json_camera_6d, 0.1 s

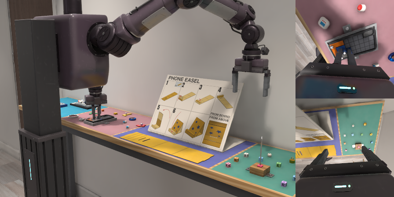R 379 -27 1215, 1 98 20, 71 14 -69, 110. L -274 98 1753, 1 98 21, 93 -8 35, 16. Base. Camera 1285, -1 -98 -20
{"right": {"position": [0.379, -0.027, 1.215], "rotation": [0.705, -0.152, 0.693, 0.709, 0.137, -0.692], "gripper": 0.110}, "left": {"position": [-0.274, 0.098, 1.753], "rotation": [-0.358, -0.190, 0.914, 0.934, -0.084, 0.348], "gripper": 0.016}, "base": [0.000, 0.000, 0.000]}

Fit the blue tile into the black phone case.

{"right": {"position": [0.379, -0.027, 1.216], "rotation": [0.705, -0.151, 0.693, 0.709, 0.136, -0.692], "gripper": 0.110}, "left": {"position": [-0.274, 0.092, 1.752], "rotation": [-0.358, -0.189, 0.914, 0.934, -0.083, 0.348], "gripper": 0.025}, "base": [0.000, 0.000, 0.000]}
